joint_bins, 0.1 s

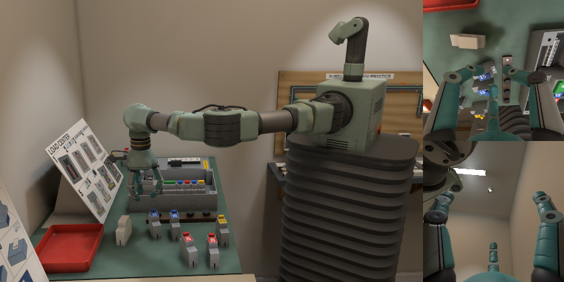R joints -19 21 -11 136 -151 -77 -24, 205 -202 345, -1 15 99, 90 -43 7, 142, tips 0 -82 147, 71 41 147, -71 41 147. L joints 93 68 -97 74 -121 105 -55, 484 549 124, 0 -1 -100, 89 -45 0, 39, tips 0 27 146, 24 -14 147, -24 -14 147. Torso joints 387. Base. Camera -259 1302 604, 52 -80 -29, -84 -55 1

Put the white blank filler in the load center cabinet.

128 128 128 128 128 128 128 255 128 128 128 128 128 128 128 128 128 126 123 126 106 133 124 86 70 128 128 128 128 128 128 128 128 128 128 128 128 128
